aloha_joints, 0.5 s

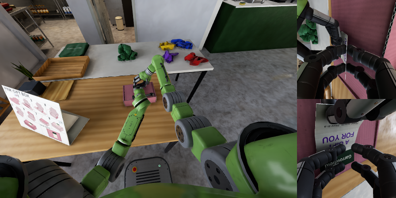R joints -5 49 15 37 78 -119 -41, 673 12 895, -2 61 -79, -4 79 61, 8, tips 19 -8 144, 18 16 147, -18 16 147, -18 -11 145. L joints -34 -15 51 81 -7 -84 59, 596 1 909, 82 4 -57, -57 -4 -82, 0, tips 19 5 145, 18 -5 146, -18 -6 145, -18 4 145. Torso joints 638. Base. Camera 104 -10 1476, 59 -7 -80, -12 -99 0
[-0.588, -0.266, 0.896, 1.410, -0.122, -1.467, 1.029, 0.00, 0.019, 0.005, 0.145, 0.018, -0.005, 0.146, -0.018, -0.006, 0.145, -0.018, 0.004, 0.145, -0.095, 0.850, 0.264, 0.651, 1.365, -2.077, -0.715, 0.06, 0.019, -0.008, 0.144, 0.018, 0.016, 0.147, -0.018, 0.016, 0.147, -0.018, -0.011, 0.145, 0.638, 0.000, 0.000, 0.000]

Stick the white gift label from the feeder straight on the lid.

[-0.584, -0.262, 0.896, 1.406, -0.119, -1.466, 1.026, 0.00, 0.018, -0.014, 0.135, 0.018, 0.024, 0.127, -0.018, 0.021, 0.128, -0.018, -0.020, 0.132, -0.094, 0.860, 0.239, 0.637, 1.358, -2.058, -0.740, 0.23, 0.018, -0.029, 0.150, 0.018, 0.016, 0.147, -0.018, 0.016, 0.147, -0.018, -0.023, 0.148, 0.637, 0.000, 0.000, 0.000]
